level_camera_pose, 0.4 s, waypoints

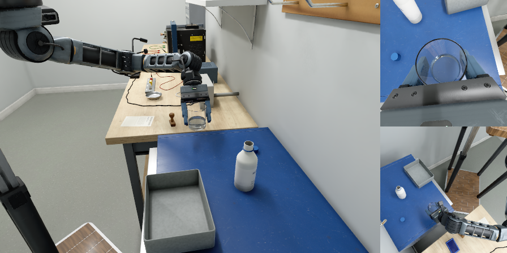R 15 376 704, 10 71 -69, -99 2 -12, 71. Camera 484, -1 50 87, 100 3 0
R504594426510571431401502488071

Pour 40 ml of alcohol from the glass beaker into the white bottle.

R518585417516587452401513490059
